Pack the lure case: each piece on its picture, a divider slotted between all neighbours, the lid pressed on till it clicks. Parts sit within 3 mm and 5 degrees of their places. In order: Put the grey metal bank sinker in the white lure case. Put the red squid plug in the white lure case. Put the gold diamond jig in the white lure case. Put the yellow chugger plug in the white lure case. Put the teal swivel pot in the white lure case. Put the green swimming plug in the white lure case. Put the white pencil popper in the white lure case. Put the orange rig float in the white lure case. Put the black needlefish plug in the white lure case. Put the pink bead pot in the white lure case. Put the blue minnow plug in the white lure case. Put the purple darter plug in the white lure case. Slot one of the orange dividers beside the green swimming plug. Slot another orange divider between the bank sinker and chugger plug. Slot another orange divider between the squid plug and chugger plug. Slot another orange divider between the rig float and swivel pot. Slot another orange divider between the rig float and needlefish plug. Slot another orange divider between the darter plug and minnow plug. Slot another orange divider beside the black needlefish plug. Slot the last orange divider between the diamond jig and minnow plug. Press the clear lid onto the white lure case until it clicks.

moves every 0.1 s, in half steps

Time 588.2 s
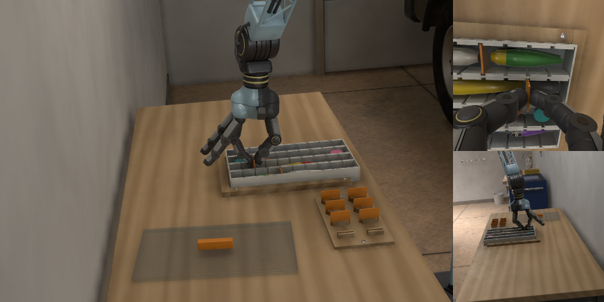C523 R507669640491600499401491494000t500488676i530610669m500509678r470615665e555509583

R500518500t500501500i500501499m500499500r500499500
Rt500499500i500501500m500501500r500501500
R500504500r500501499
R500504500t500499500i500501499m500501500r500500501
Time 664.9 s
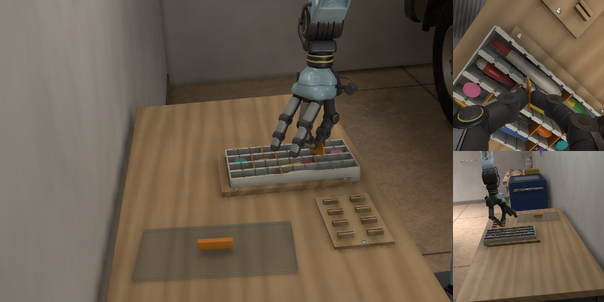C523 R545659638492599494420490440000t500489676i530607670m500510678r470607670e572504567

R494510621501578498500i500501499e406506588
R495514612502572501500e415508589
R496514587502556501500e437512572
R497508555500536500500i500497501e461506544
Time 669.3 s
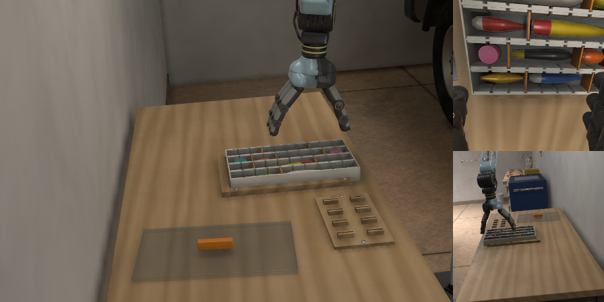C523 R544660664490600501401490494153t500407676i530591678m500590678r470591678e553504587

R492498486500496500500t500505500i500494500m500494500r500494500
R483498471500488500500t500508500i500491500m500491500r500491500
R469498443498476499500t500510500i500490500m500490500r500490500e528486470
R455500416498468499500t500511500i500490500m500490500r500490500e540482459
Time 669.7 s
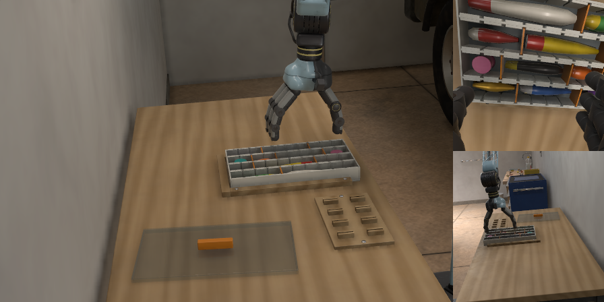C523 R539659656491600499402491483138t500417676i530580678m500579678r470580678e556502584

R444498397501460498500t500509500i500490500m500490500r500489500e548478457
R439498390501456498500t500507500i500490500m500489500r500489500e547478458
R438500387500456500500t500506500i500489500m500489500r500489500e542484462
R436500386500456500500t500506499i500489500m500489500r500489500e536488468
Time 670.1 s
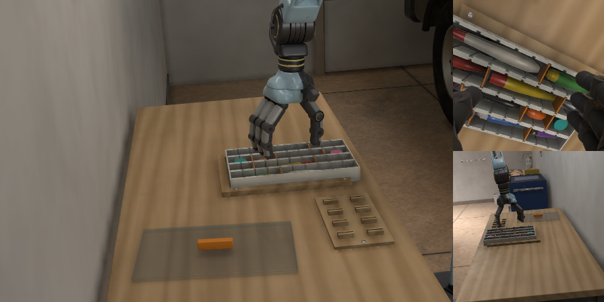C523 R527659633493600497412492454116t500426677i530567678m500566678r470566678e565498576

R438500387500456500500t500507499i500489500m500489500r500489500e535494470
R438500387498456499500t500508499i500489500m500489500r500489500e533500469
R438500387500456500500t500509500i500489500m500488500r500489500e529510471
R438500387500456500500t500510500i500488500m500488500r500488500e528516470
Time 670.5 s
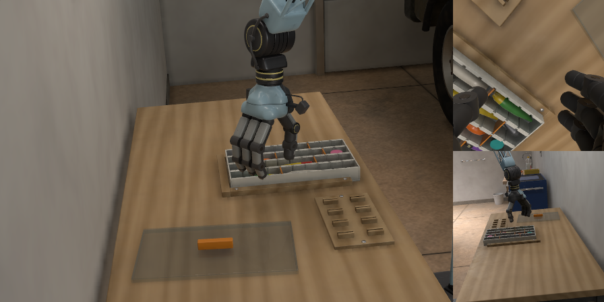C523 R514659609495600496431493428094t500435676i530554678m500552678r470553678e572498569

R438500387500456500500t500510500i500488500m500488500r500488500e525524471
R438500387500456500500t500510500i500488500m500488500r500488500
R438500387500454500500t500510500i500489500m500488500r500488500
R438500387500456500500t500510500i500489500m500488500r500488500
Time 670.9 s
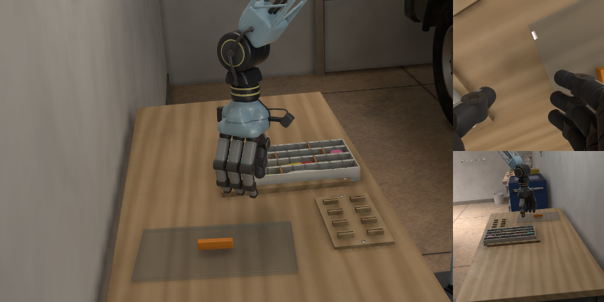C523 R501659586497600495457495410069t500446676i530540678m500538678r470538678e577504563

R436500386500456500500t500511500i500488500m500488500r500488500
R438500387498456499500t500511500i500488500m500489500r500488500
R441500393497458501500t500512500i500494500m500495500r500495500
R447500406499462502500t500512500i500495500m500496500r500495500
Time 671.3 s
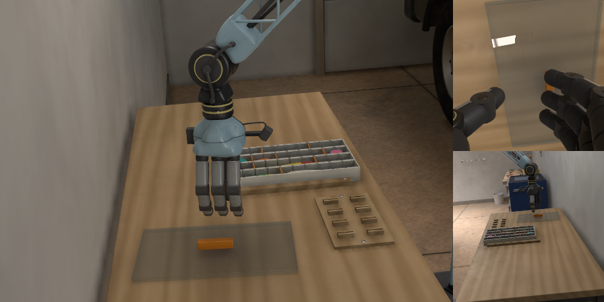C523 R489659563500600495487495401046t500458676i530528678m500527678r470527678e577514561

R461500429499472502500t500512500i500496500
R476500455499482502500t500512500m500498500
R486500480t500502499m500498499r500498499
Rt500503499i500497499m500497499r500497499
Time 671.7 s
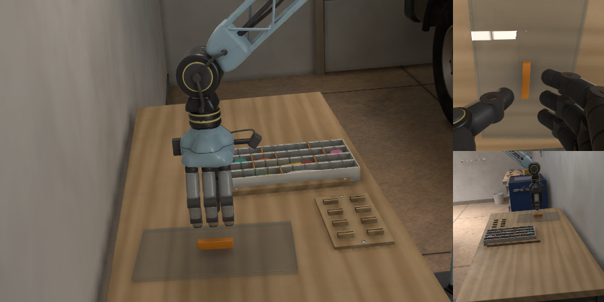C523 R484659555500600495498495400033t500468676i530525678m500525678r470524678e576519560

Rt500503500i500499500m500499500r500499500
Rr500501501
Rt500504500i500499500m500500501r500500501
R501510503t500505500i500499500m500499500r500499500
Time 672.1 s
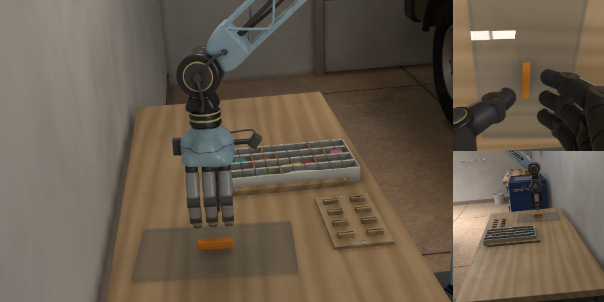C523 R484659555500600495498495400029t500472676i530524678m500524678r470524678e576519560

R499524502t500502499i500498499m500498499r500497499
R499542502t500501500i500499500m500499500r500499500
R498552499t500501500
R500546500t500503500i500498500m500499500r500499500
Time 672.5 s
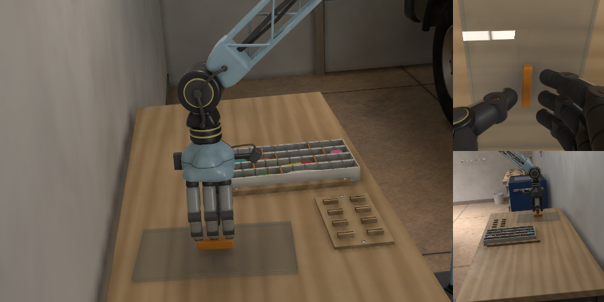C523 R484668555500600495498495400026t500474675i530522678m500523678r470523678e575525561

R500534500t500500501i500501500m500501500r500501500
R500524500t500501500i500501500m500501500
R502522501r500501500
R500516500
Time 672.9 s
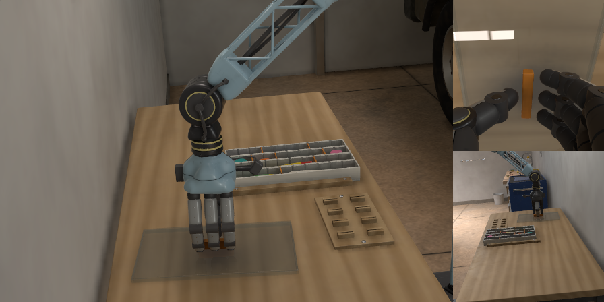C523 R484674555500600495498495400026t500475676i530523678m500523678r470523678e574530562

R499508502
R499504502
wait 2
R500500500t500501500i500498500m500498500r500498500
Rt500504500i500495500m500495500r500495500
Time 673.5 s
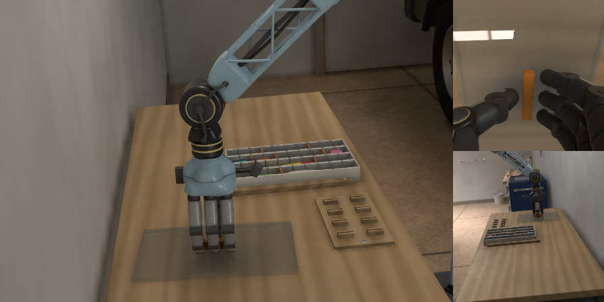C523 R484674555500600495498495400025t500475675i530523678m500523678r470523678e573531562

Rr500495500
Rt500504500i500495500m500495500r500495500
Rt500504500i500495500m500495500r500494500
Rt500504500i500495500m500495500r500495500
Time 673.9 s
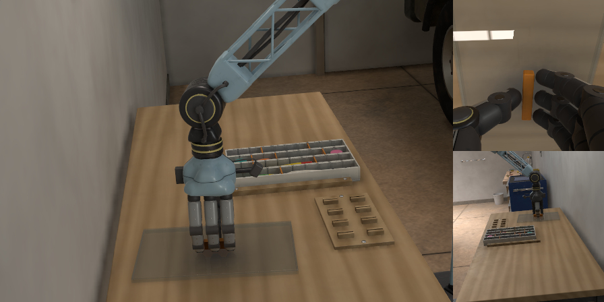C523 R484674555500600495498495400015t500479675i530517678m500517678r470517678e573531562

Rt500504501i500495500m500495500r500494500
Rt500499500i500499500m500495500r500499500
R499498502t500503499i500498499m500498499r500497499
R499494502t500511495i500494497m500495497r500494497
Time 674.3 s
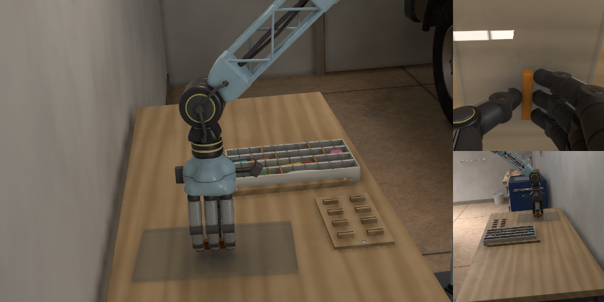C523 R484674555500600495498495400011t500480676i530514678m500514678r470514679e573531562

R499476502t500518492i500491496m500493496r500491496
R502458501t500519492m500491497r500490496
R507444511i500491497m500491497
R515440528
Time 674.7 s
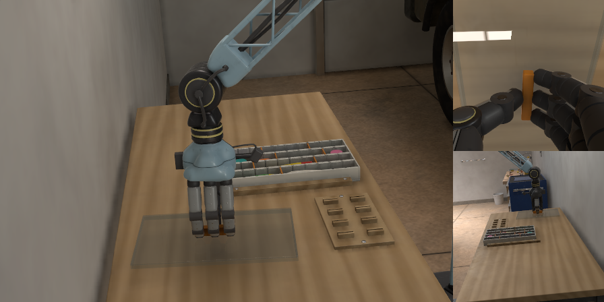C523 R485666557499600495498495400009t500482675i530514678m500514678r470513678e575525561

R526448553e503426507
R537460577498498499500i500490496e500426512
R546476597e494434517
R552488607499496497500e488442523
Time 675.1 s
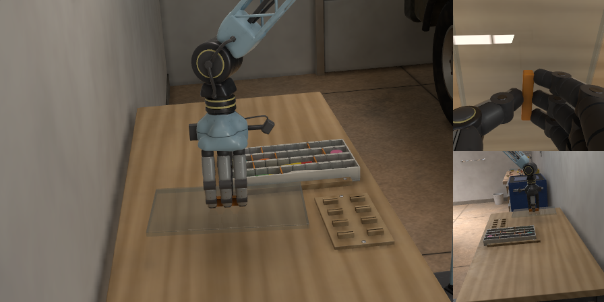C523 R493659573499600493499493400009t500482675i530514678m500514678r470513678e575510563

R555496609e482448529
R553498612501496498500
R554498611
R554498611500498500500
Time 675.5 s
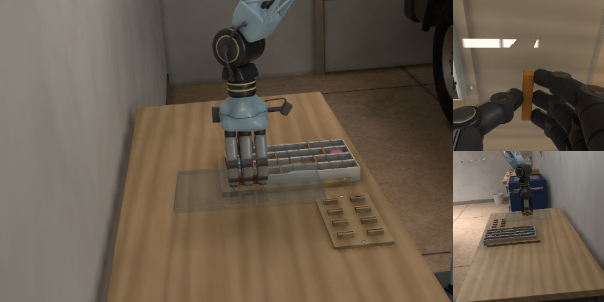C523 R504658596500600493501493400009t500482675i530514678m500514678r470513678e570500570

R555498609498498499500
R554498611499496497500
R554498611
R554500611501498498500
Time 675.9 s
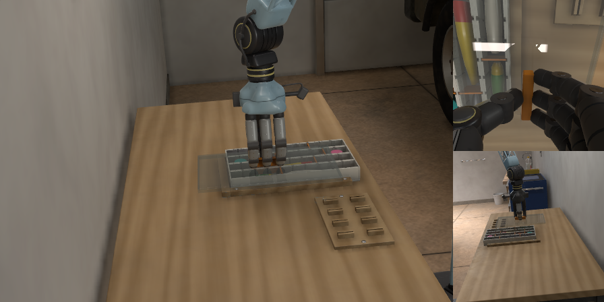C523 R515658618500600492503492400009t500482675i530514678m500514678r470513678e563493580

R556504612500498500500
R554508611498496499500e459504548
R548510598
R540512581
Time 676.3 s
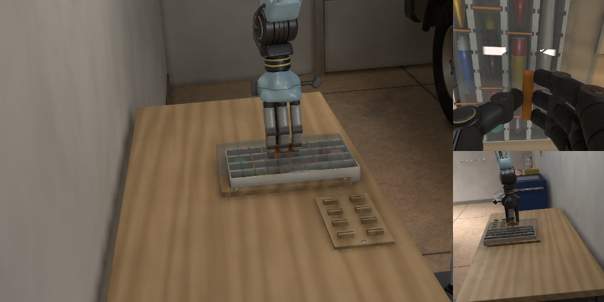C523 R526660639501600491505491401009t500482675i530514678m500514678r470513678e554493590

R528510557501498498500
R519506538
hold
R502498504
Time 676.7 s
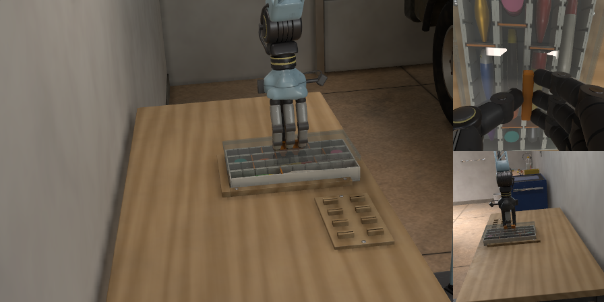C523 R529662646501600491506491401009t500482675i530514678m500514678r470513678e551495594

hold
hold
R501504498504500500500
R502510497508498498500
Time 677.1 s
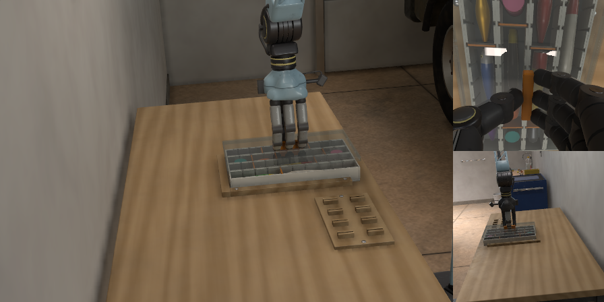C523 R529662646501600493506493400009t500482675i530514678m500514678r470513678e551495594

R500512496
R498510499506500499500
R501508503
R503506499
